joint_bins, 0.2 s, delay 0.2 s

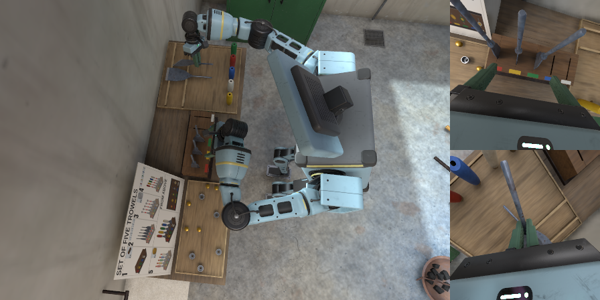R joints 111 38 -75 43 98 -102 34, 621 -369 151, -13 32 -94, 45 86 23, 7. L joints 115 23 -84 113 -118 95 88, 510 47 188, 50 0 -87, 0 -100 1, 110. Torso joints 422. Base. Camera 425 428 1282, 1 -31 -95, -99 -11 2

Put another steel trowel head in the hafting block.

124 125 139 135 144 124 164 0 128 128 128 128 128 128 128 255 128 128 128 128
